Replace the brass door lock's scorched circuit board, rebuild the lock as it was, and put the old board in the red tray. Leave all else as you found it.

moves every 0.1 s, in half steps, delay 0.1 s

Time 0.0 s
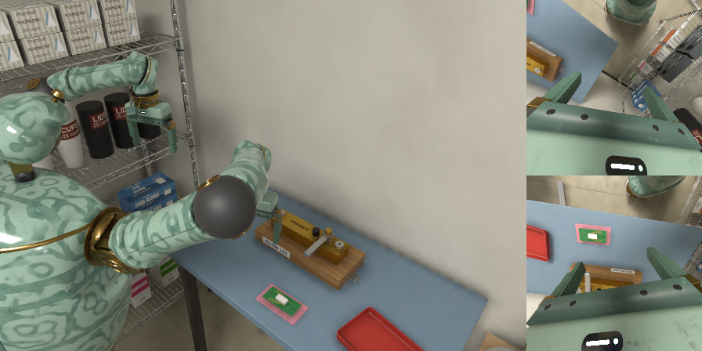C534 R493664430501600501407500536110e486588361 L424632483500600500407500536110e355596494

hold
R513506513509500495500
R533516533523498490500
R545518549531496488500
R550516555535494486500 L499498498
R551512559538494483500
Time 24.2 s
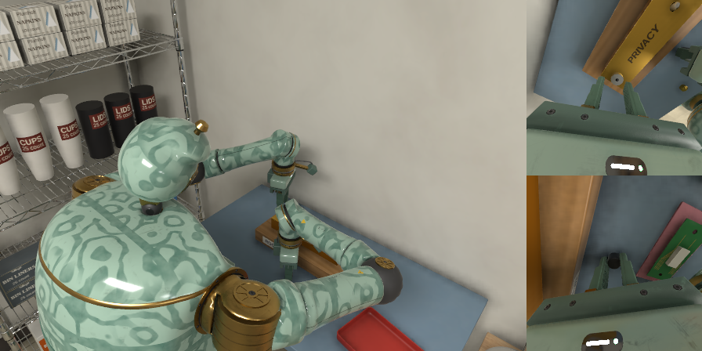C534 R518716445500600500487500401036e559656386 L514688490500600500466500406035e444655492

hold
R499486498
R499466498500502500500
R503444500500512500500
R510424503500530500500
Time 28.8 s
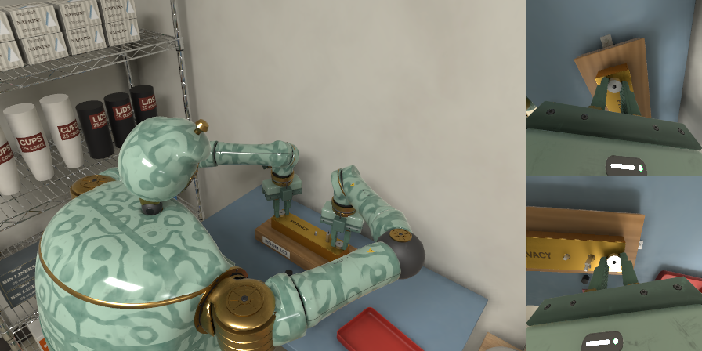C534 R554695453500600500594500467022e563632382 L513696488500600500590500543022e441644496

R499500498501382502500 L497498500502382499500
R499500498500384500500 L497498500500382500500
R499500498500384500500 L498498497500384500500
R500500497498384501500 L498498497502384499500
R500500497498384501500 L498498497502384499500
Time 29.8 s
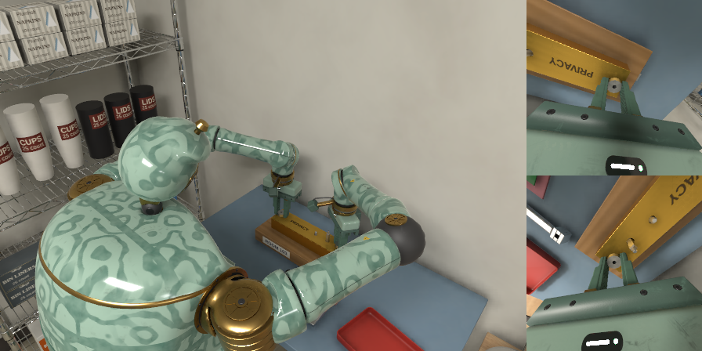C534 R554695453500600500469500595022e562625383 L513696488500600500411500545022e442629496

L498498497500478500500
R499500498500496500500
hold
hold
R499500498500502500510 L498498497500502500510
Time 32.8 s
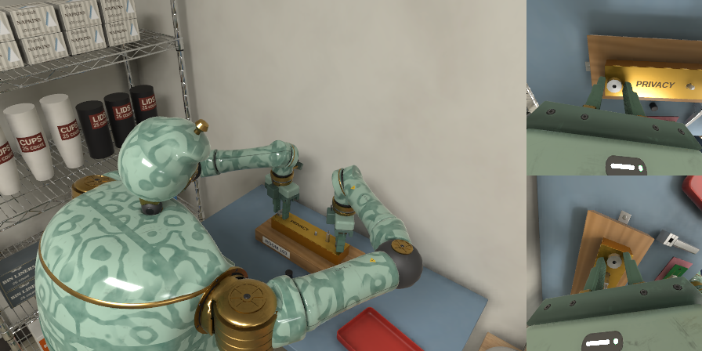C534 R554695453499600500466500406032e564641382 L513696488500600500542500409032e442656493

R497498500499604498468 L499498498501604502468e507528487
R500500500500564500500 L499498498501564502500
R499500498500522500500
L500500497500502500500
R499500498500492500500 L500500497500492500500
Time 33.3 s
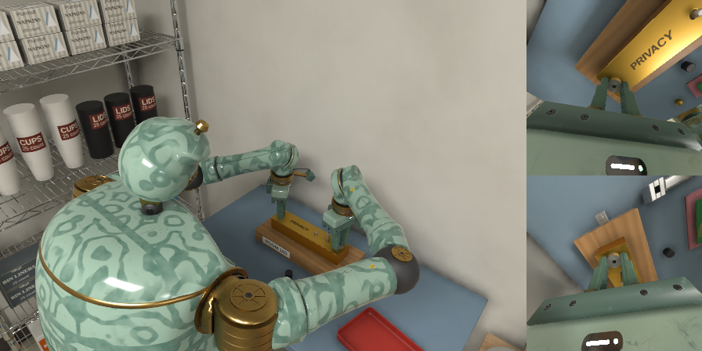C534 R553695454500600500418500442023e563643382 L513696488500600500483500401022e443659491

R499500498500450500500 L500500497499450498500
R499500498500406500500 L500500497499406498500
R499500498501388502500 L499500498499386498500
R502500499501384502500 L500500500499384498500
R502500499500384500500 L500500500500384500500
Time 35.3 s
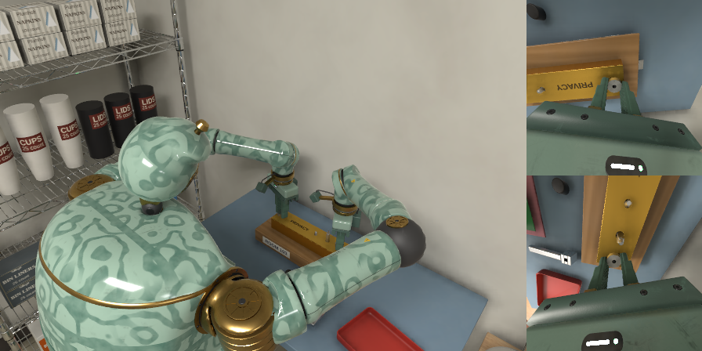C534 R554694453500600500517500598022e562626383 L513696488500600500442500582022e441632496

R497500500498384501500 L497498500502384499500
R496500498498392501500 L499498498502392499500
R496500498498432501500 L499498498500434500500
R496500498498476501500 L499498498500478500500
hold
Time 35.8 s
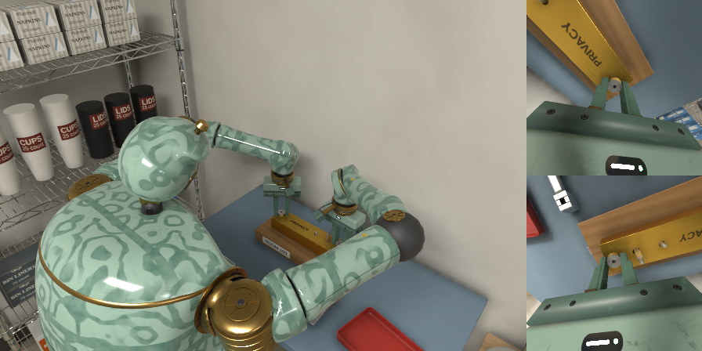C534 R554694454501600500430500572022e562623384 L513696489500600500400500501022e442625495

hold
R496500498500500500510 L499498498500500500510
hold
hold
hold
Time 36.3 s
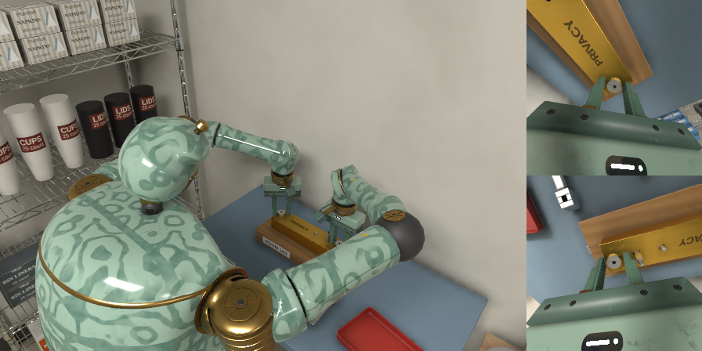C534 R553694454500600500428500570032e562623384 L513696488500600500400500499032e442625495

R500500500498510501500 L499500498500508500500
R502500499500548500500 L499500498500548500500
R499498498500590500500e505514494 L500500500500590500500
R499498498500610500500 L500500500500608500500
R502500499500612497500 L499500498500612500500
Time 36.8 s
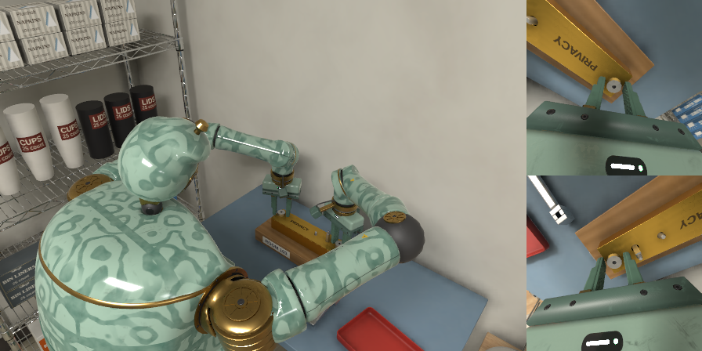C534 R553694453500600500468500595032e562625383 L513696488500600500410500544032e442630496

R500498500500612497500 L499500498500612500500
R497498500500612500500 L497498500500612500500
R500498500500612500500 L498498501501612502500
R500500500500612500500 L500500500501612502500
R499500498500612497500 L500500497500612500500
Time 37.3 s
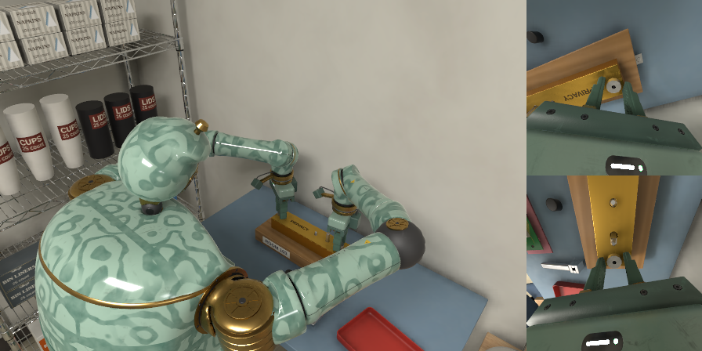C534 R554694454500600500567500574032e563628383 L513696488500600500496500600032e441637497

R499500498500612497500 L499500498500612500500
R499498498500612500500 L499500498500612500500
R499500498500612500500 L499500498501612502500
R500498500499612498500 L500500497501612502500
R500498500499612498500 L499498498500612500500
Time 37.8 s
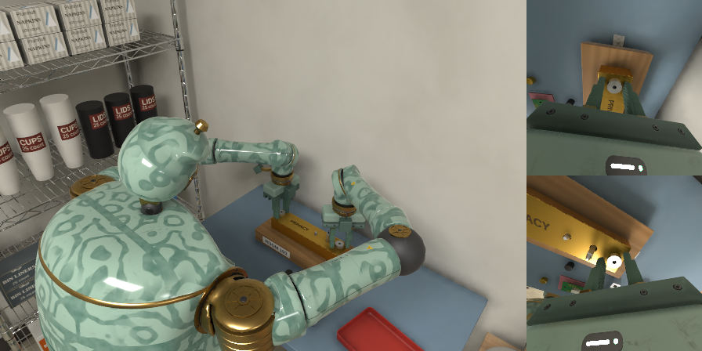C534 R554694453500600500599500487032e563631382 L513696488500600500580500560032e441643496

R499500498500612497500 L498498501500612500500
R499500498502612499500 L500500500500612500500
R499500498500612500500 L500500497501610502500
R500498500500612500500 L499498498501612502500
R498498501499612498500e498526501 L499498498500612500500
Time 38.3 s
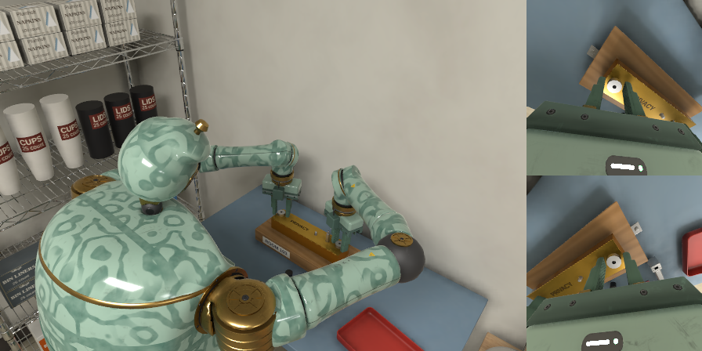C534 R554694453500600500526500403032e564636382 L513696488500600500586500450032e441651494

R499498498499612498500 L499500498500612500500
R499500498500612500500 L500500500500612500500
R499500498500604500468 L500500500501604502468
R499500498500566500500 L499500498501564502500
L499498498500522500500
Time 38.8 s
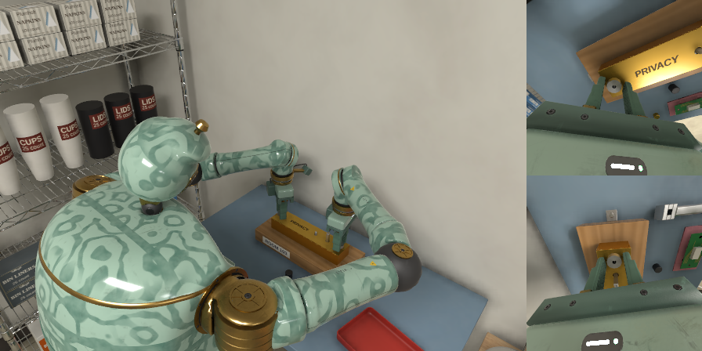C534 R554694453500600500433500426023e564642381 L513696488500600500505500400023e442657492

hold
R500500500500492500500 L499498498500492500500
R500500500500450500500 L499498498500450500500e500494503
R500500500500406500500 L499498498499406498500
R500500500500388500500 L499498498499386498500
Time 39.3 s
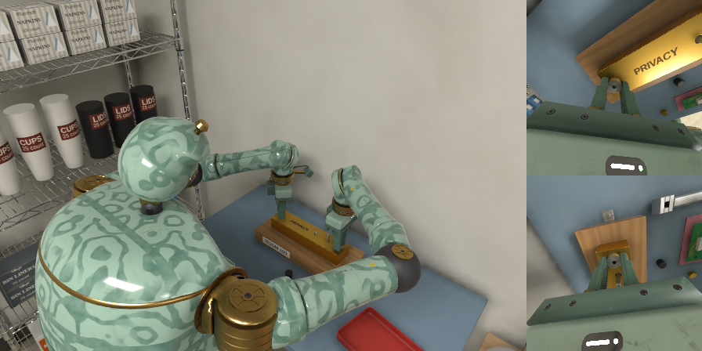C534 R554694453500600500450500413023e564640382 L513696488500600500526500403022e442656493

R500500500500384500500 L499498498499382498500
R500500500500384500500 L499498498500382500500
R500500500500384500500 L499498498500384500500
R500500500500384500500 L500498500502384499500
R500500500501384502500 L500498500502382499500
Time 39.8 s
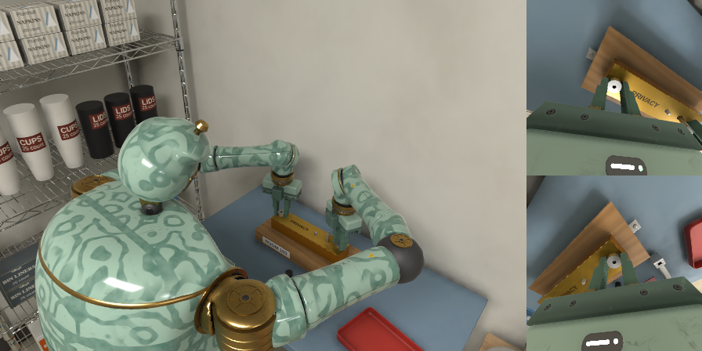C534 R554694453500600500545500411023e564635382 L513696488500600500595500469022e441649495

R500500500501384502500 L498498501500382497500
R500500500501382502500 L498498501500384497500
R500500500501382502500 L498498501500384500500
R500500500500384500500 L498498501500384500500
R500500500500384500500 L498498501502384499500
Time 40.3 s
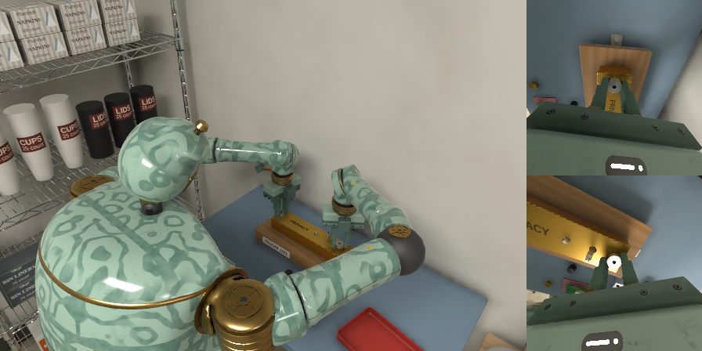C534 R554694453500600500599500513023e563630383 L513696488500600500561500579022e441640496

R500500500500384500500 L497498500502384499500
R500500500498384501500 L497498500502384499500
R500500500498384501500 L497498500500384500500
R500500500501384502500 L497498500500384500500
R500500500501382502500 L497498500500384500500
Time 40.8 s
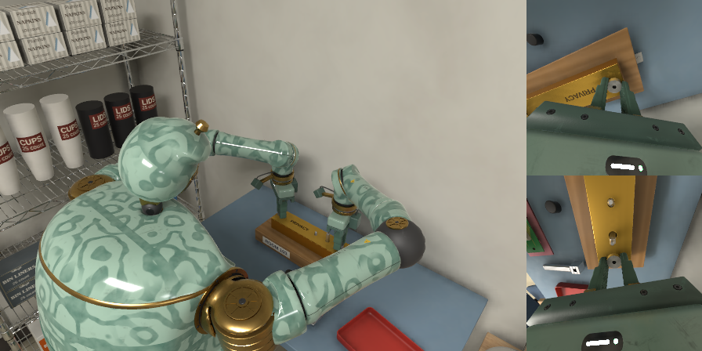C534 R554694453500600500533500594023e562626383 L513696488500600500457500590022e441632496

R500500500500382500500 L499498498500384500500
R500500500500384500500 L500498500500384500500
R500500500500384500500 L500498500502384499500
R500500500500392500500 L500498500502392499500
R500500500500432500500 L498498501500432500500
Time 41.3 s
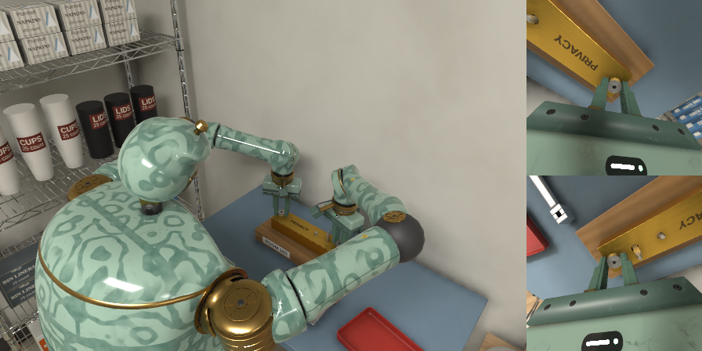C534 R554694453500600500431500572023e562623384 L513696488500600500400500502022e443624495

hold
L500498500502496499500
hold
hold
R500500500500500500510 L500498500500502500510
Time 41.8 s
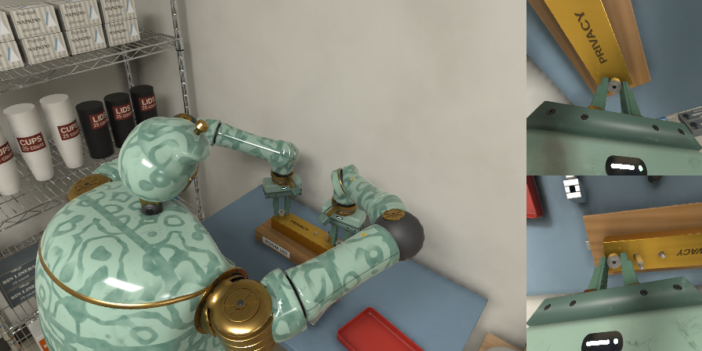C534 R554694453500600500418500557023e562623384 L513696488500600500402500481022e443623494

R500500500500500500509
hold
hold
R497498500500508500500 L499498498502508499500
R497498500500548500500 L499500498500546500500
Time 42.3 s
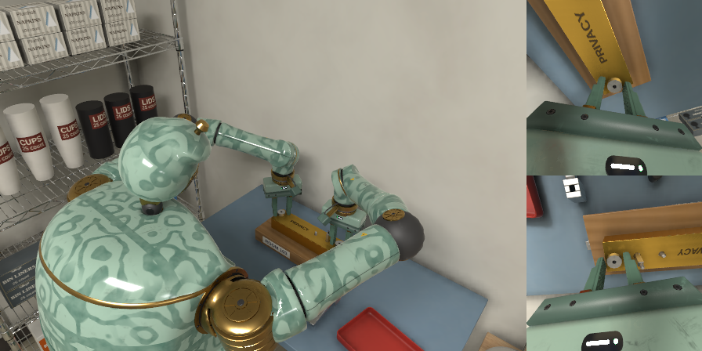C534 R554694454500600500418500557032e562623384 L513695489499600500402499482032e443623494

R500498500500590500500 L497500500500590500500
R502500499500608500500 L498500501500608500500
R499500498500612500500 L499500498500612500500
R499500498500612500500 L499500498500612500500
R499498498500612497500e505518496 L499498498501612502500
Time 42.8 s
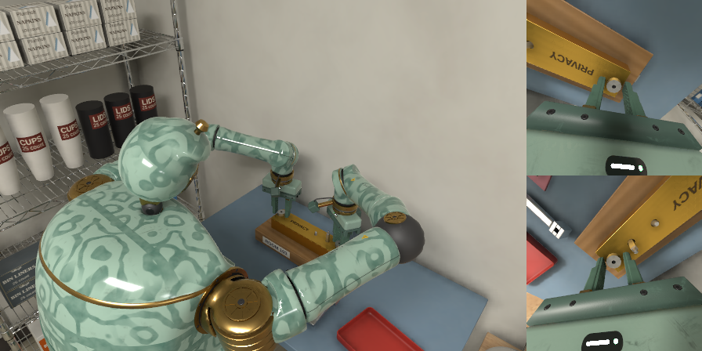C534 R554694454499600500493500600032e562625383 L513695488500600500424500565032e441631497

R499498498500612497500 L500498500501612502500
R499500498500612500500 L500500500500612500500
R500498500500612500500 L499500498498612501500
R500500500499612498500 L499500498501612502500
R497500500499612498500 L500500497501612502500
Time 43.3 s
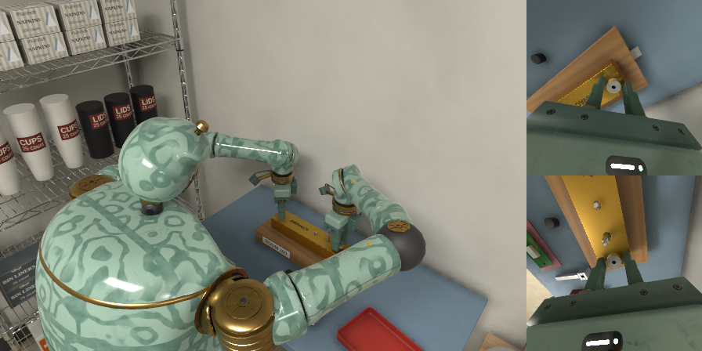C534 R554694454500600500584500554032e563629383 L513695488500600500521500598032e441639497

R499498498502612499500 L500500497500612500500
R499498498502612499500 L499500498500610500500
R499500498499612498500 L497498500501612502500
R499500498499612498500 L499498498501612502500
R499498498500612500500 L500500500500612500500
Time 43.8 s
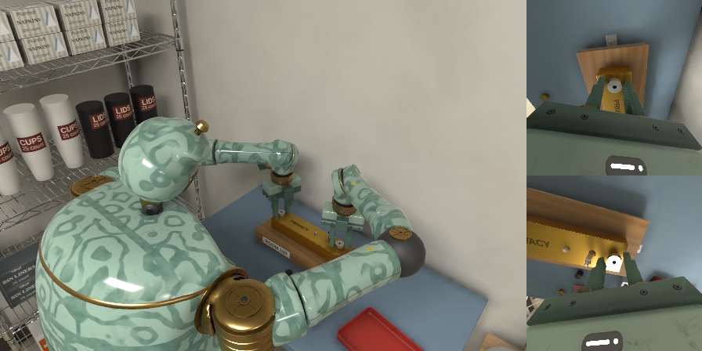C534 R554694453500600500588500452032e564633382 L513695488500600500596500528032e441646496

R500498500500612500500 L500500500500612500500
R500500500499612498500 L499498498500612500500
R499500498499612498500 L499500498500612500500
R499500498499612498500 L499500498501612502500
R500498500500612497500 L499498498501612502500
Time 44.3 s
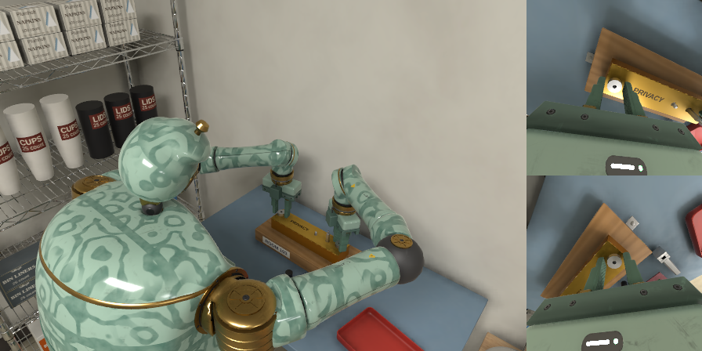C534 R554694453500600500500500400032e564638382 L513695488500600500571500429032e442653494

R497498500502604499468 L499498498500604500468e506528488
R499498498500564500500 L499500498500564500500
R500500500500522500500
L500500500500502500500
R500500500500492500500 L500500500500492500500
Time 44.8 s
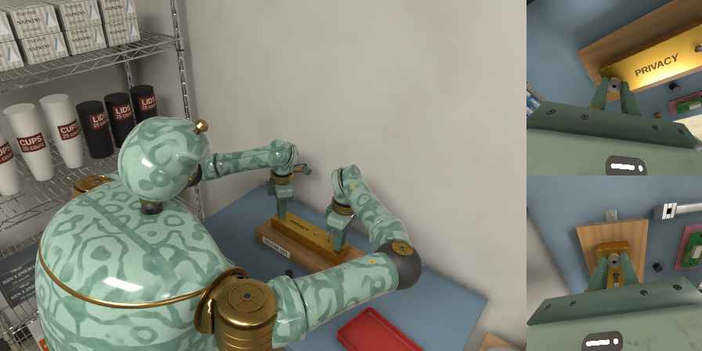C534 R554694453500600500443500418023e564640382 L513695488500600500518500402022e442657492

R499500498500452500500 L502500499500452500500
R499500498500410500500 L502500499500410500500
R499498498498390501500 L500500500502390499500
R500498500498386501500 L500498500502386499500
R500498500501388502500 L500498500500388500500
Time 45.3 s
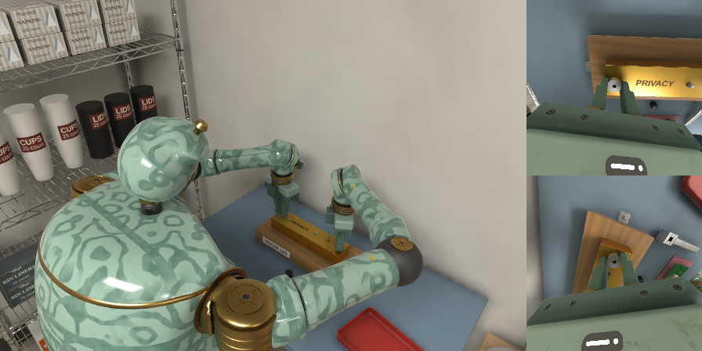C534 R554694453500600500496500400023e564637382 L513695488500600500568500427022e442653494

R500498500501388502500 L500498500500388497500
R499498498500388500500 L500498500502388499500
R500498500500388500500 L498498501500388500500
R500498500501388502500 L498498501500388497500
R500496500501388502500 L498498501502388499500
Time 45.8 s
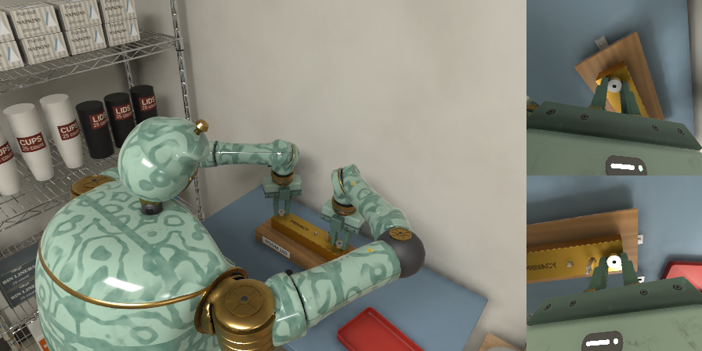C534 R554694453500600500586500449023e563632382 L513695488500600500597500525022e441645496

R499496498500388500500 L498496501500388500500
R499496498501388502500 L497496500500388500500
R499496498500388503500 L497496500502388499500
R499496498498388501500 L497496500500388500500
R497496500500388500500 L497496500500388500500
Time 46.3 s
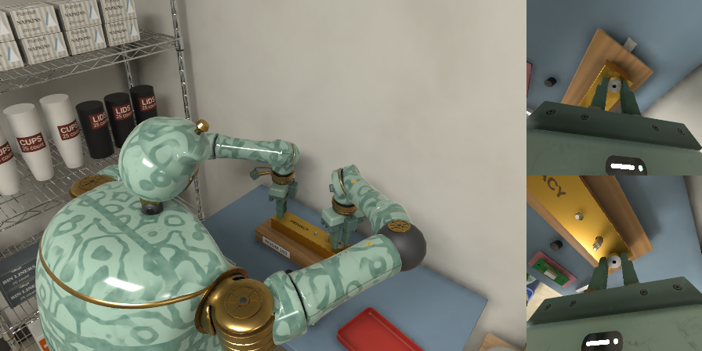C534 R554694453500600500580500560023e563627383 L513695488500600500514500599022e441636497

R497496500500388500500 L497496500500388500500
R497496500498388501500 L496494498500388500500
R497494500500388503500 L496494498500388500500
R499494498501388502500 L498494497500388500500
R499494498500388500500 L498494497502388499500
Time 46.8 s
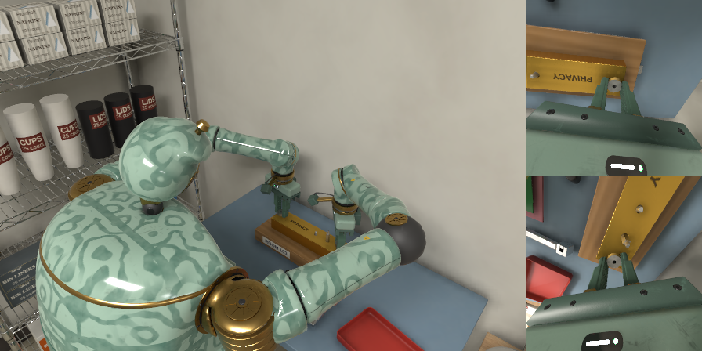C534 R554694453500600500486500599023e562624383 L513695489500600500420500560022e442628496

R497494500500386500500 L498494497502388499500
R497494500501394502500 L498494497500396500500
R497494500500436500500 L499496498499436498500
R499498498500478500500
L499498498500498500500
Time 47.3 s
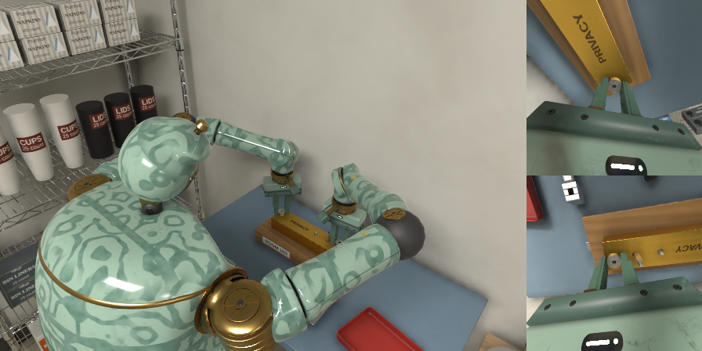C534 R553693454500600500418500557023e561622384 L513694488500600500402500482022e442622494

hold
R499498498500502500500 L499496498
R496486495500504500500 L493486498500506500500
R491476489500510500500 L484478492500514500500
R477480470500522500500e510494477 L461482482500530500500
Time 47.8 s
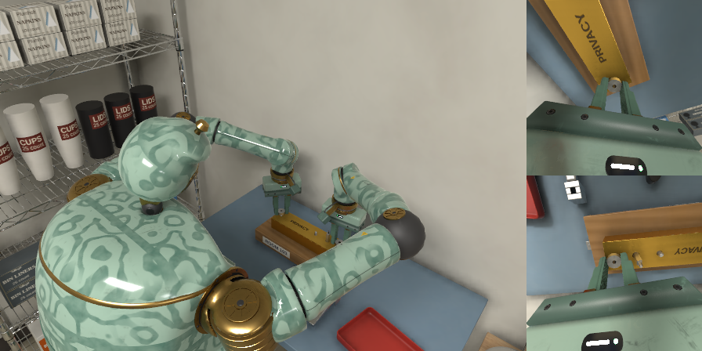C534 R553691453500600501419500559023e562620382 L512693488500600500401500485022e441621495

R462492451499536498500 L441492472500546500500
R450508438500546500500 L430508468500554500500
R446520433500552500500 L427522468498558501500
R450538435498554501500 L432536471500558503500
R453554443498554501500 L439550474500558503500
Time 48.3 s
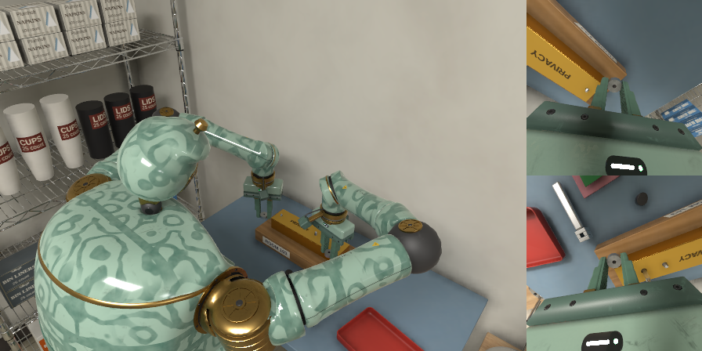C534 R541693438501600501448500585023e567623372 L496694481501600500405501531022e426623502

R462568454498554501500 L451562479498560501500e469556516
R473574468500552500500 L463568485500558500500e474562512
R485566481500542500500 L478568492500550500500
R494552492500530500500 L491558495500542500500
R498538497500516500500 L495544496500524500500
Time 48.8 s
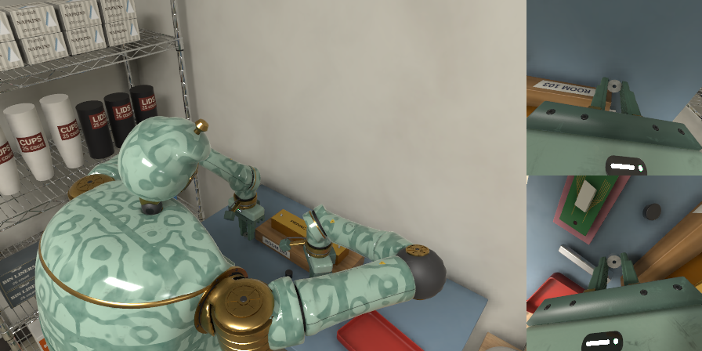C534 R534711429500600500490500600023e568635370 L486712477500600500433500574022e421638504

R499526498 L497530500
R500512500 L499514498
hold
R499502498500500500500 L500502500500500500500
hold
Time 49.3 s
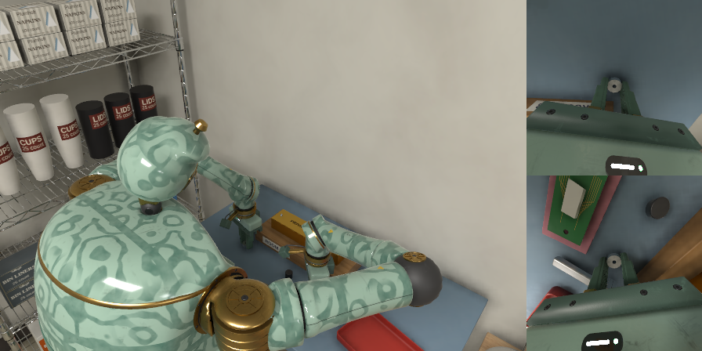C534 R534716429500600500495500600023e568637370 L485717476500600500439500579022e421640504

hold
R499502498500500500511 L500504500500500500513
hold
hold
hold
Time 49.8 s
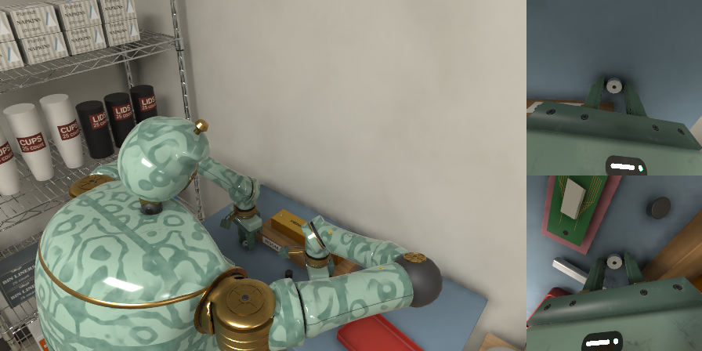C534 R534717429500600500495500600034e568637370 L485718477500600500439500579035e421641504

R500496500 L499492498502500499503
R500480500500504500500 L500472500500508500500
R503462498500512500500 L504448499500520500511
R515446486500528500500 L522426496500538500500
R526438475500544500500 L542416493501558502512
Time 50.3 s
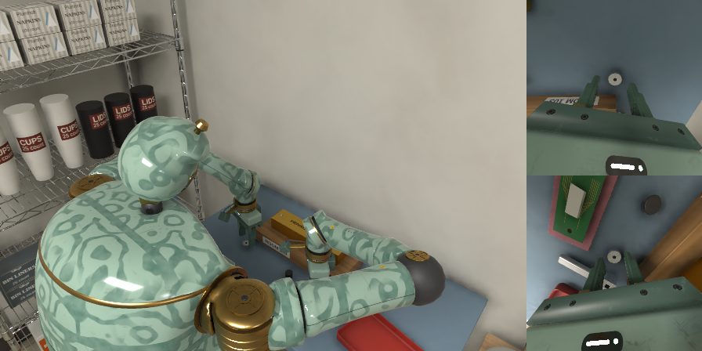C534 R535709428500600500506500600034e569634367 L487707476500600500452500588049e422635504

R534440469500552500500 L565422490501568502500
R536450465500550500500 L581436488500568500512
R531470471500538500500 L593454486500568500500
R521486481497526500500 L597466485500570500505
R510496490497514500500 L602482485500570500500
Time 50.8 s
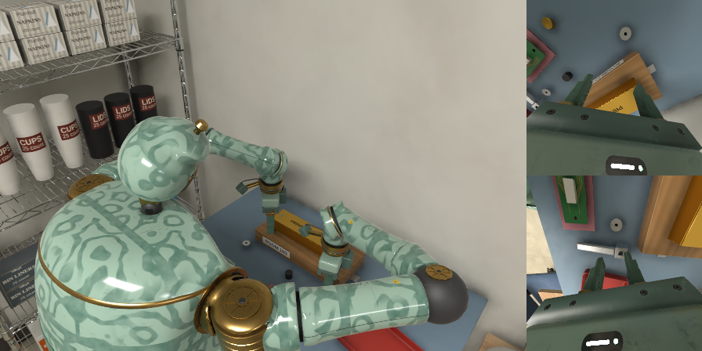C534 R544698420500600500544500590034e571629355 L510691473500600500516500599078e441631496

R502498496 L603494486502568499500
L596510487502562499500
L580524489502554499500
R500500500 L548536493502538499500
L519540498502520499500
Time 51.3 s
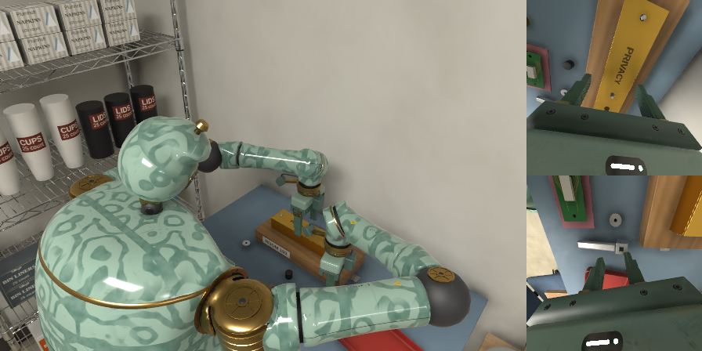C534 R544698420500600500546500589034e571629354 L532695470499600500564501576078e461639480

L504536502500508497500
L500530500
L500518500502500499500
L500506500
hold
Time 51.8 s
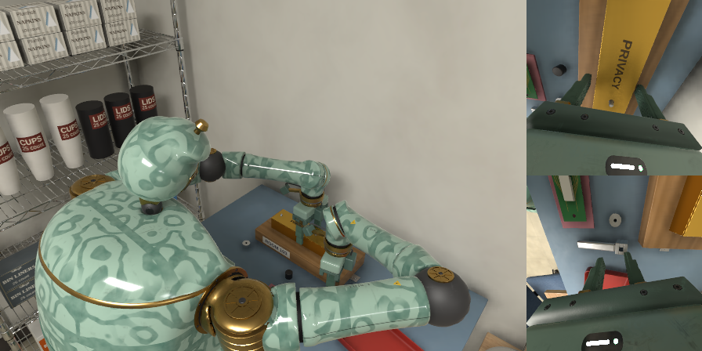C534 R544698420500600500546500589034e571629354 L533702470500600500567500574078e461643479

hold
L497500500
L496500501
hold
hold
L500498500500498500460
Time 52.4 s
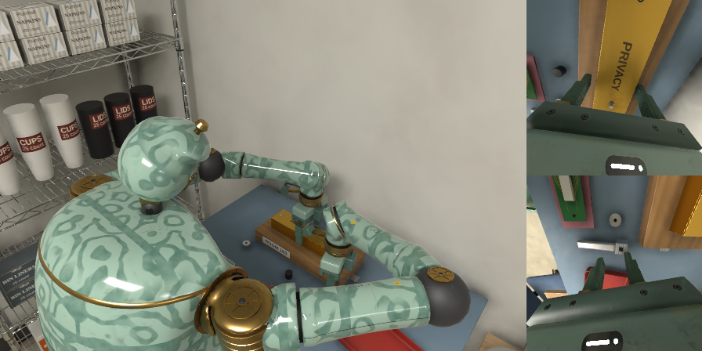C534 R544698420500600500546500589034e571629354 L533702470500600500567500574078e461643480

L500498500500498500460
L500498500500500500460
L499500498500500500490
L499496498500500500490
L499476498500500500490
L500450500
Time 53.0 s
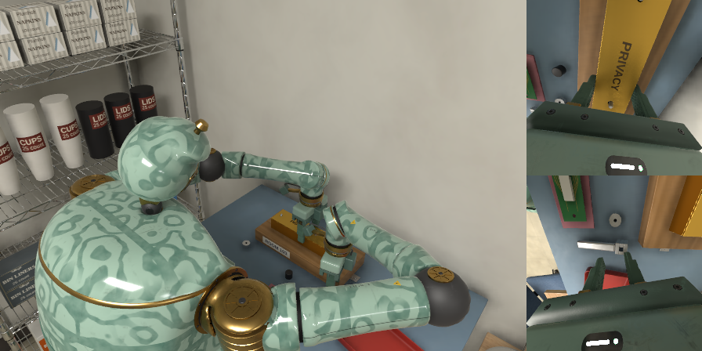C534 R544698420500600500546500589034e571629354 L533702470500600500567500574060e461643480

L499430498
L499422498
L498424501
L497434502
L481456515
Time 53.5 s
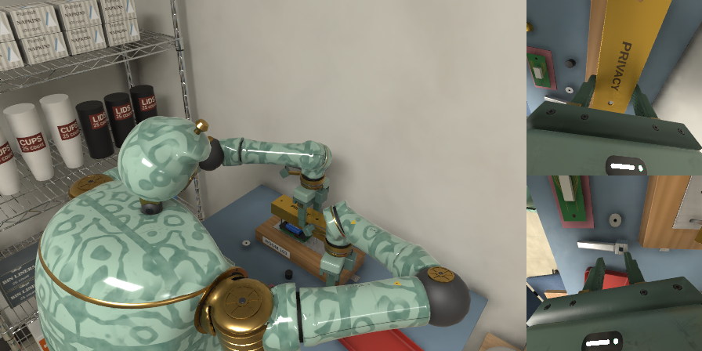C534 R544698420500600500546500589034e571629354 L533683470500600500567500574060e461631481

L460476531
L439486549
L428486561
L420488564
L419490565
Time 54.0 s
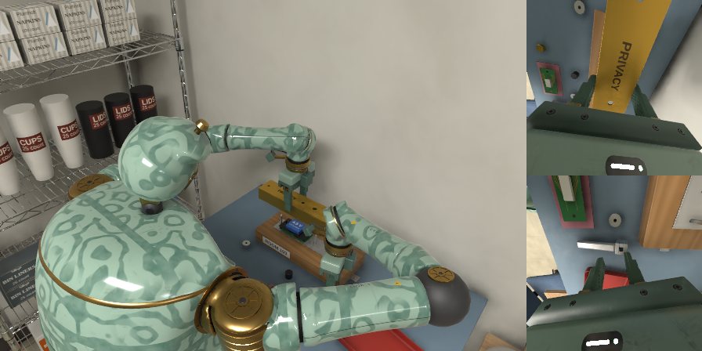C534 R544698420500600500546500589034e571629354 L521678480500600500567500574060e449630491

L420492567
L420492567
L419492565
L420494564
L422496566
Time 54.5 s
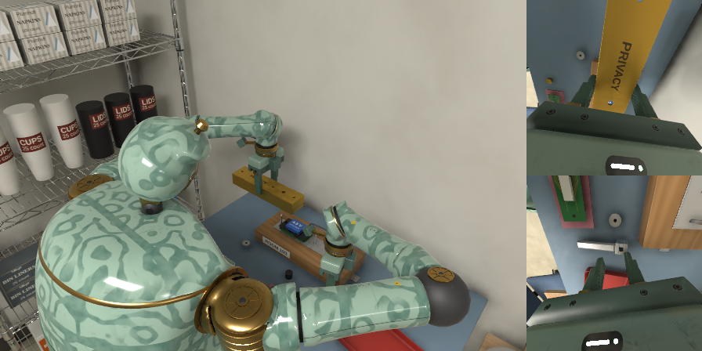C534 R544698420500600500546500589034e571629354 L499676499500600500567500574060e427630502

L420496567
L419496565
L424498561
L439502549
L457504536
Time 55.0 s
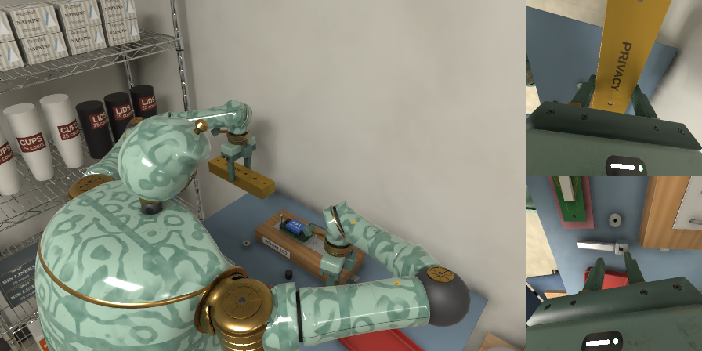C534 R544698420500600500546500589034e571629354 L476676518500600500567500574060e404632506

L478502517
L492498503
L499496498
hold
R498494501500500500504
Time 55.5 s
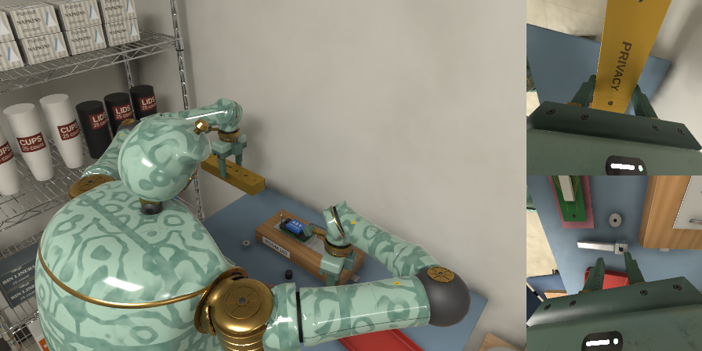C534 R544698420500600500546500589034e571629354 L472677522500600500567500574060e402633506

R496478508500502500500
R492460519500506500507
R484452545500508500500
R477458571500510500508
R472470588502510499500
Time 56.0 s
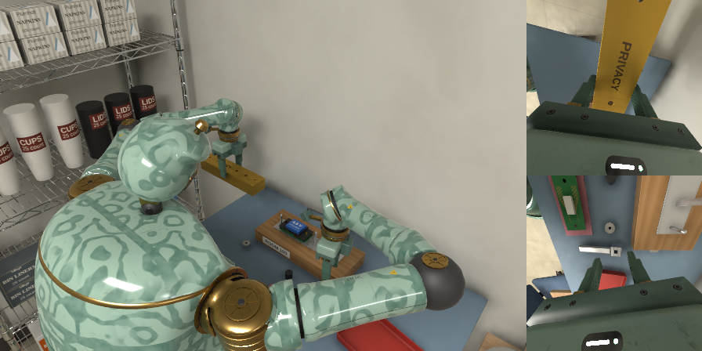C534 R541689430500600500551500586053e569625364 L472677522500600500567500574060e402633506

R469484594502512499507
R466494597500512500500
R466502597500510500506
R467506598502512499500
R469510597503512500500
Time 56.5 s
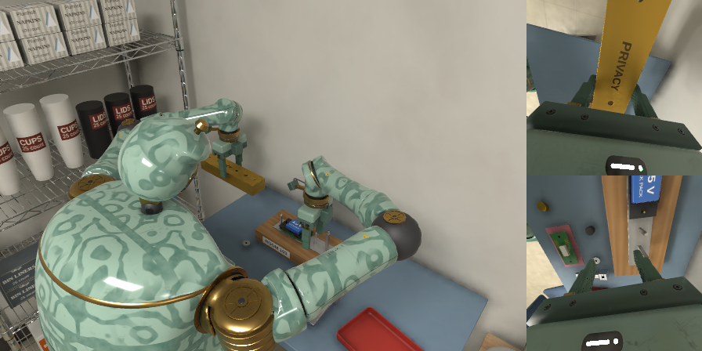C534 R533687454500600499559501581066e561624385 L472677522500600500567500574060e402633506

R468516596503510500500
R470520592502510499500
R476520574502510499500
R482518552
R491512525503502498500
